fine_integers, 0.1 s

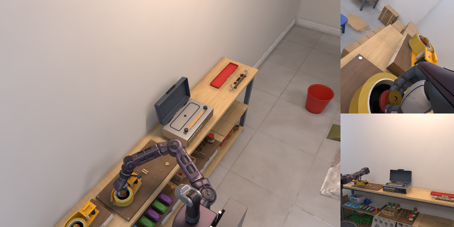R 506 1 863, 0 -1 -100, 12 99 -1, 20, tips 12 21 104, 20 53 105, 5 54 106, -8 33 51, -18 33 45. Base. Camera -246 536 2390, 41 -56 -72, -82 -56 -3
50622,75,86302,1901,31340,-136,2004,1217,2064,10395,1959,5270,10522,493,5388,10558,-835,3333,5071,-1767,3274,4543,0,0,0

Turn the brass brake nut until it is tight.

50617,81,86263,7971,30335,-30,504,1415,3413,10111,1837,4564,10321,493,4488,10158,-835,3333,4871,-1767,3374,4343,-2,-5,-2
